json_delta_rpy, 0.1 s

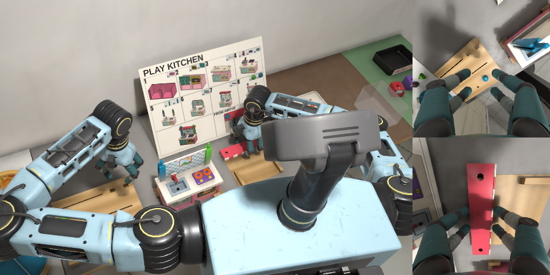R 516 -95 27, 0 0 -100, -96 -27 0, 39, tips 19 -27 131, 19 28 131, -19 28 131, -19 -28 131. L 372 307 180, 1 1 -100, -39 -92 -1, 34, tips 19 25 131, 19 -25 131, -19 -25 131, -19 25 131. Base. Camera -221 255 1109, 58 -16 -80, -18 -98 7

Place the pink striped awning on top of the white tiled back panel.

{"right": {"grip": 0.19, "middle": {"middle_x": 0.0, "middle_y": -1.3, "middle_z": 0.0}, "ring": {"ring_x": 0.0, "ring_y": 1.8, "ring_z": 0.0}}, "left": {"position": {"x": -4.7, "y": 19.4, "z": -10.3}, "rotation": {"roll": -0.2, "pitch": -0.1, "yaw": 5.3}}}
